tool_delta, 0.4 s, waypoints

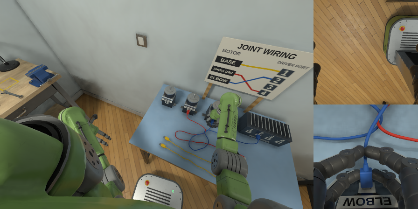R 370 718 368, 0 100 0, -91 0 42, 0, tips 19 -7 144, 18 5 143, -18 14 146, -18 -14 146. L -356 686 256, 0 100 0, 96 0 -27, 126, tips 18 74 147, 18 -74 147, -18 -74 147, -18 74 147. Base. Camera 772, 0 81 59, 100 0 0

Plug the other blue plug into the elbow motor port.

R493500499500499500500t500521487i500470480m500462477r500539476 L502500501500500500500 B500500500
